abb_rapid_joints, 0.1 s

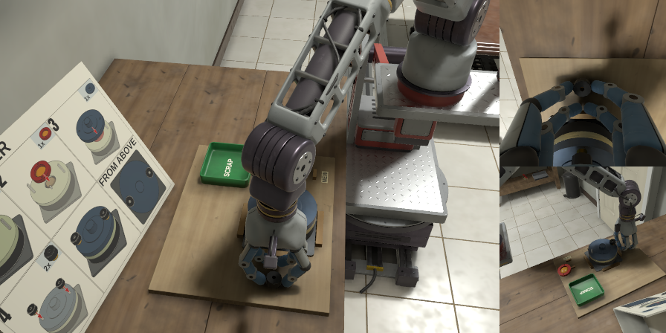R joints 28 50 77 0 54 59, 897 -319 30, 0 1 -100, 3 -100 -1, 25, tips 18 -21 147, 18 20 146, -18 9 143, -18 -9 143. Torso joints 351. Base. Camera 1399 -283 720, -73 -11 -67, -15 99 0
MoveAbsJ [28.3,50.0,76.6,0.5,53.7,59.5], vmax, fine, tool0;
g_MoveTo 25.3;
Set_thumb [18.2,-21.1,146.8];
Set_index [18.4,20.2,146.0];
Set_middle [-18.4,8.8,142.5];
Set_ring [-18.4,-9.0,142.6];
Set_torso [351.1];
Set_base [0.0,0.0,0.0];

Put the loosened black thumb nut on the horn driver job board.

MoveAbsJ [28.3,49.8,76.5,0.4,54.1,59.5], vmax, fine, tool0;
g_MoveTo 38.2;
Set_thumb [18.2,-27.0,146.8];
Set_index [18.4,26.7,146.5];
Set_middle [-18.4,23.2,145.7];
Set_ring [-18.4,-23.0,145.8];
